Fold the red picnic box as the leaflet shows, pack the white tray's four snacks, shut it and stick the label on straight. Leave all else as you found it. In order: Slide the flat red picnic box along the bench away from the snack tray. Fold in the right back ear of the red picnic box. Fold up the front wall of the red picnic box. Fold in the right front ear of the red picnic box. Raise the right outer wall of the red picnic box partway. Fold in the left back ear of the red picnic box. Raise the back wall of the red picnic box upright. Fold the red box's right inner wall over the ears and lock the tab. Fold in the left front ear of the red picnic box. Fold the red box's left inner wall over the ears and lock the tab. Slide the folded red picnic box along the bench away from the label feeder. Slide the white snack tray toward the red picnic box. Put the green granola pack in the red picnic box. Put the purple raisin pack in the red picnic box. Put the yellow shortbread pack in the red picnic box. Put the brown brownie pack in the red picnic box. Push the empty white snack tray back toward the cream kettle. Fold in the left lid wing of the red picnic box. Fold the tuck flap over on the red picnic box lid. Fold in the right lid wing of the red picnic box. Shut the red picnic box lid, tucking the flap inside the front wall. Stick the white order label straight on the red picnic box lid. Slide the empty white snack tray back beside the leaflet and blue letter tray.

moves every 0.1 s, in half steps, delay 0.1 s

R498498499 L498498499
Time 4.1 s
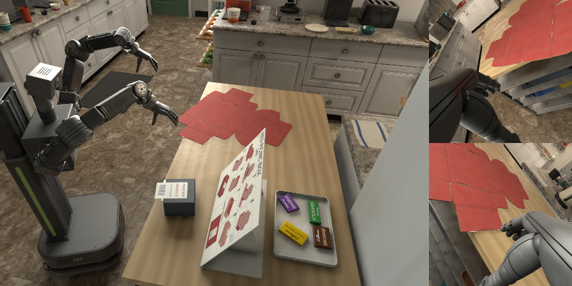C540 R451697515500600500598500521081t513490603i518589604m503590605r489590602l476588586e386661447 L416679608500600500402500479081t513510603i518411604m503410605r489410602l476412586e324660621

R498500499
L498500499
Re503496500 Le500496503
hold
Re504486498 Le498486506
Re505482496 Le497484508
Re505478496 Le497480510
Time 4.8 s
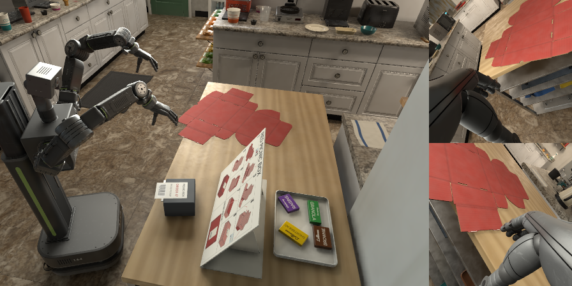C540 R451697515500600500598500521081t513490603i518589604m503590605r489590602l476588586e386660447 L416679608500600500402500479081t513510603i518411604m503410605r489410602l476412586e324660621

Re506478495 Le497480510
Re506476495 Le497478510
Re506472495 Le497474510
R498500499e508468496 Le496470512
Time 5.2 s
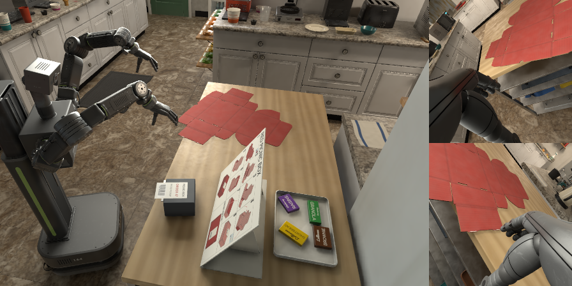C540 R451697515500600500598500521081t513490603i518589604m503590605r489590602l476588586e387656446 L416679608500600499402500479081t513510603i518411604m503410605r489410602l476412586e323656623

Re508466496 Le496468512
Re510464497 Le498466513
Re510462497 Le498466513
Re511460498 Le499464514
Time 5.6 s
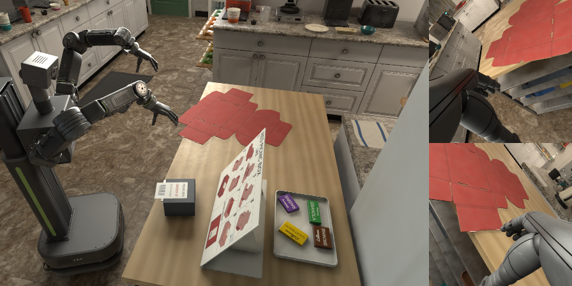C540 R451697515500600500598500521081t513490603i518589604m503590605r489590602l476588586e388649445 L416679608500600500402500479081t513510603i518411604m503410605r489410602l476412586e322649625

Re511460498 L498500499e499462514
Re513458499 Le501460513
Re513458499 Le502458511
Re513458502 Le502458511
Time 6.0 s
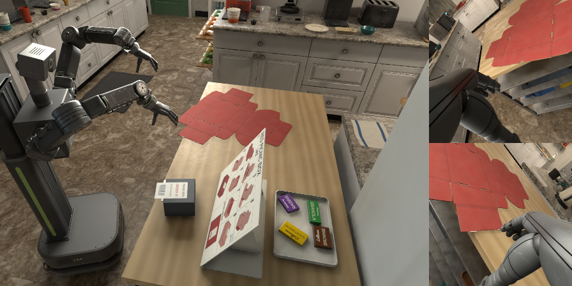C540 R451697515500600500598500521081t513490603i518589604m503590605r489590602l476588586e390644445 L416679608500600500402500479081t513510603i518411604m503410605r489410602l476412586e322645627

Re513458502 Le502458511
Re515458503 Le505458511
Re514458505 Le505458511
Re515460506 Le506458509
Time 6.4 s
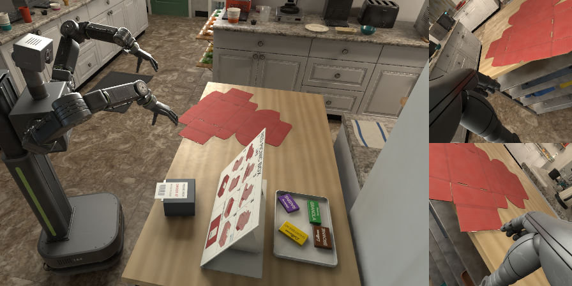C540 R451697515500600500598500521081t513490603i518589604m503590605r489590602l476588586e392635445 L416679608500600500402500479081t513510603i518411604m503410605r489410602l476412586e322636630

Re515462506 Le507458507
Re515462506 Le507458507
Re517462507 Le510458507
Re516462509 Le510456507
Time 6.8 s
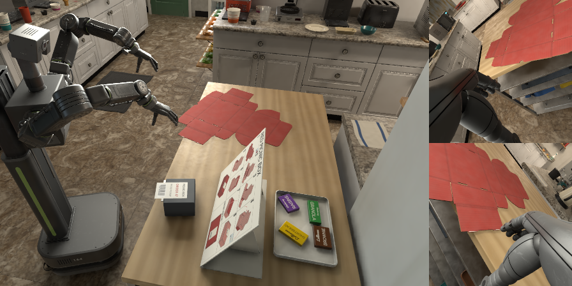C540 R451697515500600500598500521081t513490603i518589604m503590605r489590602l476588586e394630446 L416679608500600499402500479081t513510603i518411604m503410605r489410602l476412586e323631631

Re517464510 Le510456507
Re517464510 Le513458507
Re517466510 L498498496e513458507
Re517468510 Le514458505
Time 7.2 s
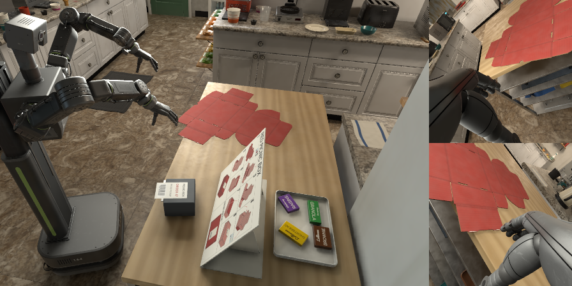C540 R451697515500600500598500521081t513490603i518589604m503590605r489590602l476588586e396623447 L416679608500600499402500479081t513510603i518411604m503410605r489410602l476412586e324623632

Re517470510 Le514458505
Re517470510 Le516460505
R497498498e517472510 Le516460505
Re516476509 L498498499e515466503
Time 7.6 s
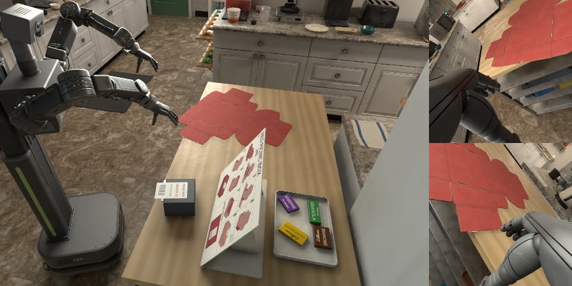C540 R451697515500600500598500521081t513490603i518589604m503590605r489590602l476588586e399618449 L416679608500600499402499479081t513510603i518411604m503410605r489410602l476412586e326617633

Re514482508 L498496499e513470502
Re513486507 Le510476503
Re511488505 Le510480503
hold
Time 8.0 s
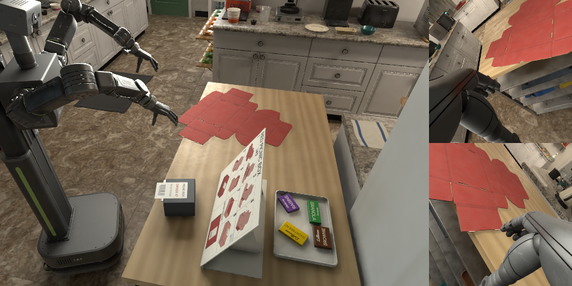C540 R451697515500600500598500521081t513490603i518589604m503590605r489590602l476588586e401614450 L416679608500600499402499479081t513510603i518411604m503410605r489410602l476412586e328611633

Re506492505 Le509488501
R500496497
hold
hold
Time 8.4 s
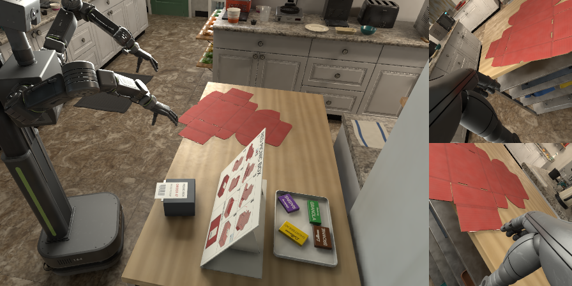C540 R451697515500600500598500521081t513490603i518589604m503590605r489590602l476588586e402612451 L416679608499600499402499479081t513510603i518411604m503410605r489410602l476412586e329609634

hold
B501501499
B504505497
B509512492
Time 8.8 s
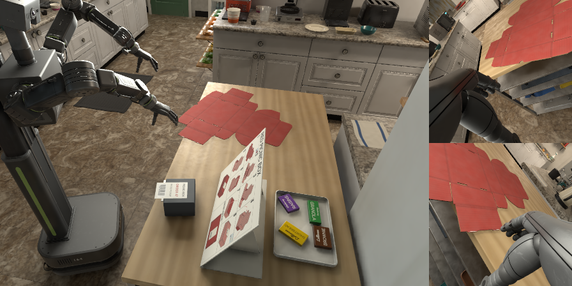C540 R451696515500600500598500521081t513490603i518589604m503590605r489590602l476588586e403612451 L417679608500600500402500479081t513510603i518411604m503410605r489410602l476412586e330609635

R499500502 B515521487
B520528483
B525534479
B530540475
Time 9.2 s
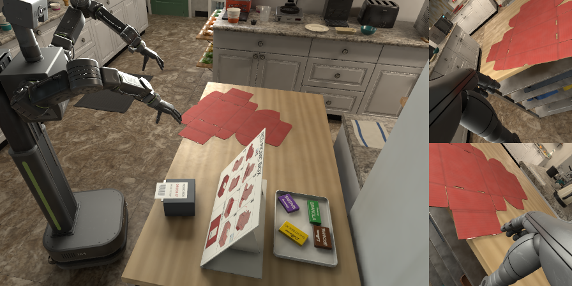C540 R457697521500600500599500516081t513490603i518589604m503590605r489590602l476588586e405613459 L427679615499600500401499484081t513510603i518411604m503410605r489410602l476412586e341609646

B534545472
B537549469
B540552467
B542555466
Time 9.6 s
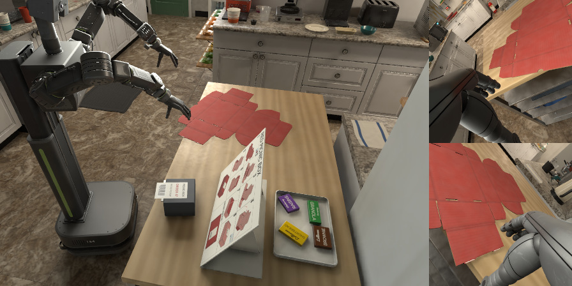C540 R468696531500600500600500507081t513490603i518589604m503590605r489590602l476588586e411612474 L446679627500600500400499493081t513510603i518411604m503410605r489410602l476412586e364609665

B543556465
B543557464
B543556464
B542555465
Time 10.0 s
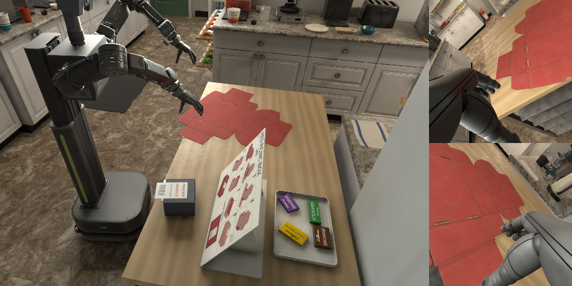C540 R481697540500600500600500498081t513490603i518589604m503590605r489590602l476588586e417612486 L468679638499600499400499502081t513510603i518411604m503410605r489410602l476412586e385609681

B540552467
B537549469
B533545472
B529540476
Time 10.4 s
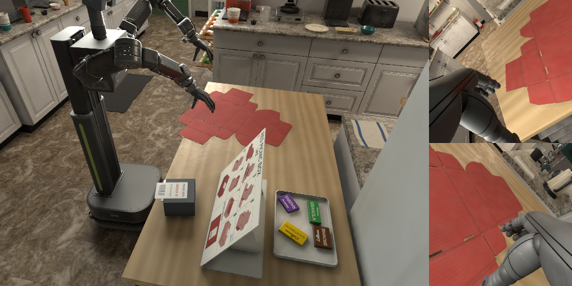C540 R496697549500600500599500487081t513490603i518589604m503590605r489590602l476588586e428612504 L494679648499600499401499512081t513510603i518411604m503410605r489410602l476412586e420609701

B525533479
B520527483
B514520487
B509512492
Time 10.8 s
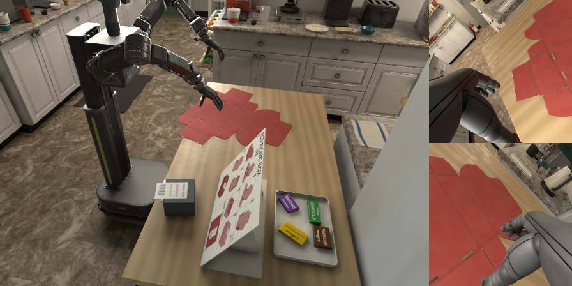C540 R503697552500600500598500483081t513490603i518589604m503590605r489590602l476588586e433612510 L506679652499600500401499517081t513510603i518411604m503410605r489410602l476412586e433609708

B504505497
hold
hold
hold
